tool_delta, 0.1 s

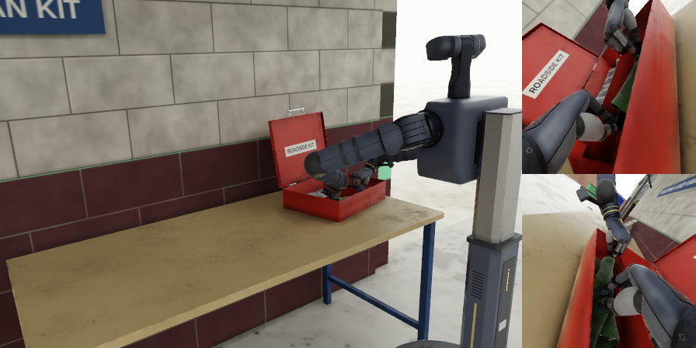R 448 636 1963, -23 95 -19, -82 -30 -49, 0, tips 14 41 125, 22 55 126, 7 45 63, -10 43 56, -22 42 51. L 297 641 1862, -21 92 33, -13 31 -94, 0, tips 15 -40 125, 17 -53 126, 6 -45 62, -10 -43 56, -22 -41 51. Base. Camera 697, -1 25 97, 100 4 0

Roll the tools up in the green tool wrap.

R500500500500500500501t502519493i497481492m500500500r500500500l500500500 L504503496497506504500t502475490i504523489m500501501r500500500l501501500 B500500500
